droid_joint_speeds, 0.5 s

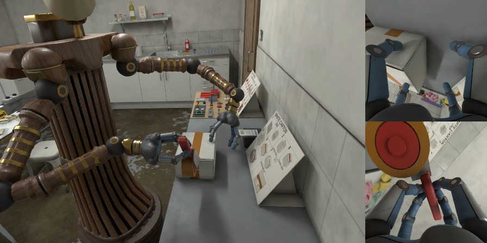R joints 77 59 -111 138 -15 -41 74, 671 -127 1048, 90 42 -10, 14 -7 99, 13, tips 0 -14 174, 30 4 177, 22 19 172, -7 -2 171. L joints 62 82 -105 91 115 -69 -91, 648 295 849, -14 -53 -84, 31 78 -54, 160, tips 0 90 179, 90 0 179, 0 -90 179, -90 1 179. Torso joints 297. Base. Camera 1067 -782 1544, -47 77 -43, 87 49 -7

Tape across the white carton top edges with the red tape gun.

[-0.48, -0.15, 0.26, 0.22, 0.10, -0.71, -1.05, 1.00, 0.000, 0.000, 0.000, 0.001, -0.002, 0.002, 0.002, 0.000, 0.000, 0.000, 0.000, 0.000, 0.00, 0.00, 0.00, 0.01, 0.00, 0.00, 0.01, 0.26, 0.000, 0.000, 0.000, 0.000, 0.000, 0.000, 0.000, 0.000, 0.000, 0.000, 0.000, 0.000, -0.001, 0.000, 0.000, 0.000]
